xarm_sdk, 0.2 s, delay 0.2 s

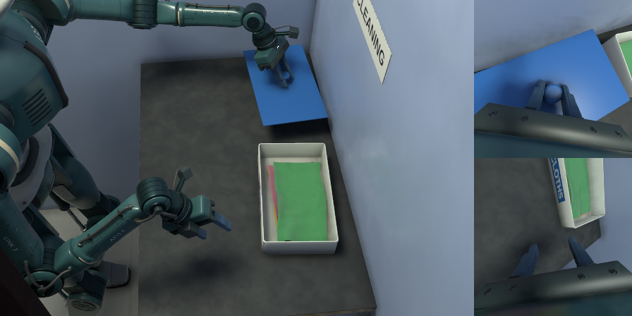R 482 -169 121, 55 12 -83, 83 3 56, 59. L 658 343 100, 46 -22 -86, -42 -91 1, 31. Base. Camera 549 -780 1206, -2 60 -80, 100 3 0
right.set_servo_cartesian([481.8, -169.0, 120.8, 146.1, -4.8, 95.0])
right.set_gripper_position(457)
left.set_servo_cartesian([657.8, 343.1, 99.9, 179.4, -30.8, -24.6])
left.set_gripper_position(237)
base.move(0.0, 0.0, 0.0)

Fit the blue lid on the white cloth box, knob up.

right.set_servo_cartesian([482.0, -169.1, 121.0, 146.3, -4.8, 95.0])
left.set_servo_cartesian([664.1, 271.3, 124.3, 179.2, -31.0, -26.4])
left.set_gripper_position(10)
base.move(0.0, -0.1, 0.0)
